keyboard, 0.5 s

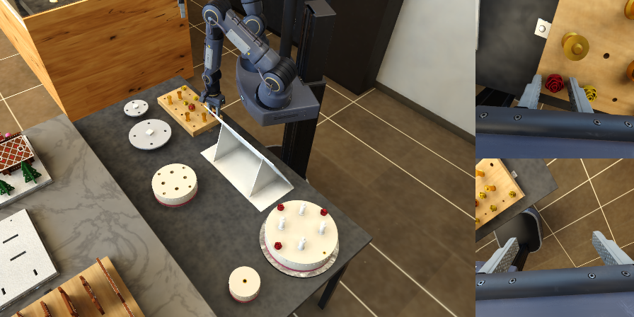R -274 843 1733, 0 100 0, -23 0 97, 110. L -112 1183 1348, 0 100 0, -81 0 58, 39. Base. Camera 1235, 0 75 66, 100 0 0

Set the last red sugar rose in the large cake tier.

L> r5 x23
